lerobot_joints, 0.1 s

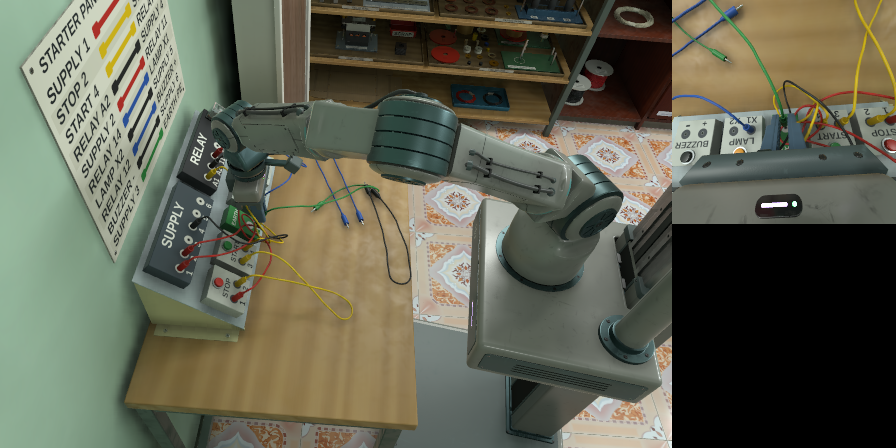R joints -34 56 -52 89 44 65 -38, 607 14 902, -11 -2 -99, -15 99 -1, 10. Torso joints 535. Base. Camera 366 653 1692, 9 -63 -77, -98 -20 6
{"j1.pos": -34.1, "j2.pos": 56.1, "j3.pos": -52.1, "j4.pos": 89.1, "j5.pos": 44.2, "j6.pos": 64.8, "j7.pos": -38.0, "grip.pos": 9, "t1.pos": 535.0, "forward.pos": 0.0, "left.pos": 0.0, "turn_left.pos": 0.0}

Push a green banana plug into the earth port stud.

{"j1.pos": -33.0, "j2.pos": 55.9, "j3.pos": -51.4, "j4.pos": 91.6, "j5.pos": 44.5, "j6.pos": 62.5, "j7.pos": -40.4, "grip.pos": 0, "t1.pos": 535.0, "forward.pos": 0.0, "left.pos": 0.0, "turn_left.pos": 0.0}
